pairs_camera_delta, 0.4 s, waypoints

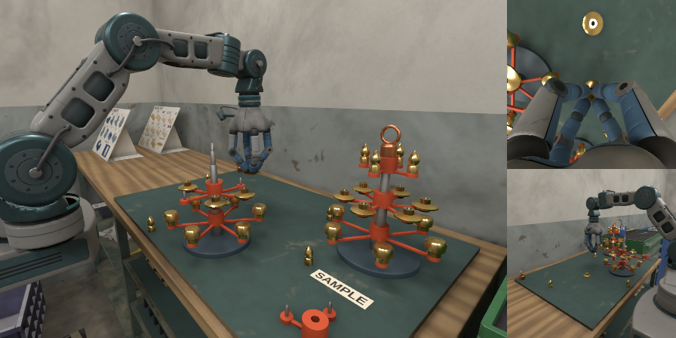R -7 -11 765, 2 96 27, 97 -9 22, 11, tips 0 -15 157, 15 0 158, 0 15 157, -15 0 157. Base. Camera 339, -1 -96 -26

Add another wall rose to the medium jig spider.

position x=-17 y=-10 z=-92 rotation rx=-0.2 ry=-0.1 rz=+0.3 grip=-11 thumb thumb_x=+0 thumb_y=+8 thumb_z=-4 index index_x=-13 index_y=+0 index_z=-6 middle middle_x=+0 middle_y=-11 middle_z=-6 ring ring_x=+12 ring_y=+0 ring_z=-6 | base forward=+0 left=+0 turn_left=+0.0
